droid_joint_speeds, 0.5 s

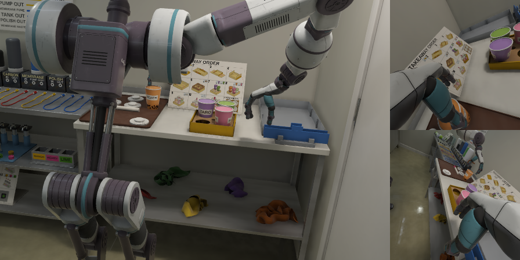R joints 27 118 -42 117 -18 30 87, 446 -517 942, -1 0 -100, 58 81 0, 82, tips 21 7 153, 30 109 155, 6 109 155. L joints 103 33 -82 88 76 -54 5, 821 0 966, 1 1 -100, -63 77 0, 102, tips 21 3 153, 30 -119 155, 6 -119 155. Torso joints 466. Base. Camera -1120 -403 1452, 93 10 -35, 13 -99 6

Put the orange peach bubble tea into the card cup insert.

[0.00, 0.00, 0.00, 0.00, 0.00, 0.00, 0.00, 0.31, 0.000, 0.000, 0.000, 0.000, 0.000, 0.000, 0.000, 0.000, 0.000, -0.02, 0.04, 0.05, -0.12, 0.10, 0.00, -0.19, 0.14, 0.000, 0.000, 0.000, 0.000, 0.000, 0.000, 0.000, 0.000, 0.000, 0.000, 0.000, 0.000, 0.000]
